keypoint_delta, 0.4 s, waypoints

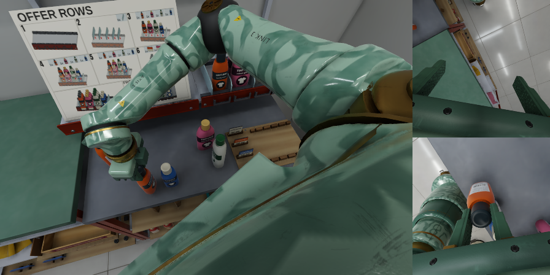R -192 496 211, 0 100 1, 0 -1 100, 29. L -474 103 -104, -1 100 0, -40 0 -92, 110. Base. Head -41 56. Camera 1453, 0 83 55, 100 0 0

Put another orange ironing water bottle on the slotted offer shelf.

R529432563488500512503500491 L500500500 B500500500
